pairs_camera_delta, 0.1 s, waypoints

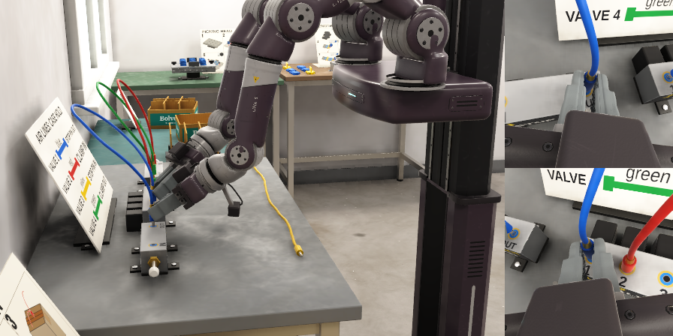R -212 52 1438, -66 69 -29, -57 -22 79, 13. L -193 87 1312, -80 52 31, 17 -29 94, 12. Base. Camera 532, -1 -96 -28

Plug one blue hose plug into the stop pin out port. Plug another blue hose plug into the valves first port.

R: position x=+0 y=+3 z=+1 grip=-13 | L: position x=+1 y=+4 z=+1 rotation rx=-0.1 ry=+0.0 rz=-0.2 grip=-12 | base forward=+1 left=+0 turn_left=+0.1
